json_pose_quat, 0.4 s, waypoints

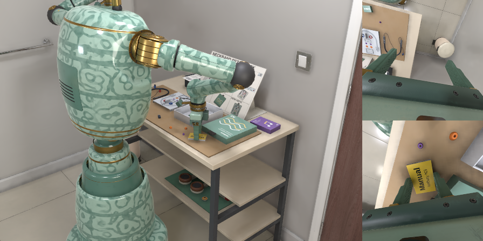R 323 -201 24, 0 -1 -100, 77 63 -1, 48. L 328 488 349, 0 0 -100, 0 100 0, 110. Base. Camera -641 -1323 844, 55 70 -45, 79 -62 -1
{"right": {"position": [0.323, -0.201, 0.024], "rotation": [0.002, 0.428, 0.904, -0.005], "gripper": 0.048}, "left": {"position": [0.328, 0.488, 0.349], "rotation": [0.002, 0.000, 1.000, -0.001], "gripper": 0.110}, "base": [0.000, 0.000, 0.000]}

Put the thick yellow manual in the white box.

{"right": {"position": [0.323, -0.197, 0.046], "rotation": [0.003, 0.403, 0.915, -0.004], "gripper": 0.045}}
